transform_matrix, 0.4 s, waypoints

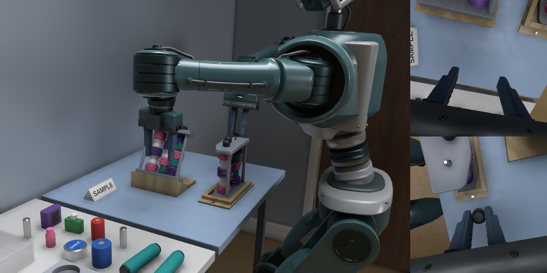R 299 -140 167, 1 26 -97, 100 -3 0, 19. L 427 147 153, 1 0 -100, -100 9 -1, 60. Base. Camera -58 1092 510, 34 -90 -28, -93 -36 4
right matrix: 0.032 0.999 0.010 0.299 0.966 -0.034 0.255 -0.140 0.255 0.001 -0.967 0.167; gripper: 0.019
left matrix: -0.093 -0.996 0.011 0.427 -0.996 0.093 0.003 0.147 -0.004 -0.011 -1.000 0.153; gripper: 0.060
base: 0.000 0.000 0.000

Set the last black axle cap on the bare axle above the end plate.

right matrix: 0.066 0.998 0.012 0.310 0.964 -0.067 0.259 -0.070 0.259 -0.005 -0.966 0.208; gripper: 0.008
left matrix: -0.093 -0.996 0.011 0.427 -0.996 0.093 0.002 0.147 -0.003 -0.011 -1.000 0.153
